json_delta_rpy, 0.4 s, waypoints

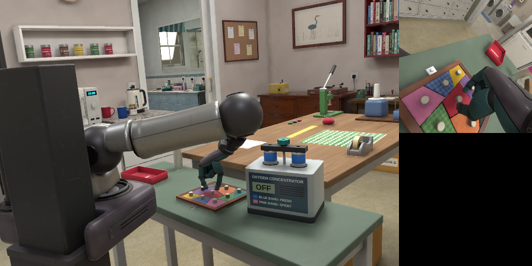R 453 -118 43, 0 0 -100, 2 100 0, 14, tips 15 26 124, 15 67 126, 6 44 68, -10 40 64, -21 39 57. Camera -578 -569 451, 89 41 -19, 41 -91 -8

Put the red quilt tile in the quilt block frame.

{"arm": {"position": {"x": 28.1, "y": -31.8, "z": 73.1}, "grip": 0.13, "thumb": {"thumb_x": -0.5, "thumb_y": 1.4, "thumb_z": 0.0}, "index": {"index_x": -0.1, "index_y": -0.2, "index_z": -0.2}, "middle": {"middle_x": 0.0, "middle_y": -0.2, "middle_z": 3.3}, "ring": {"ring_x": 0.0, "ring_y": 0.0, "ring_z": 1.8}, "little": {"little_x": -0.1, "little_y": -0.1, "little_z": 2.8}}}
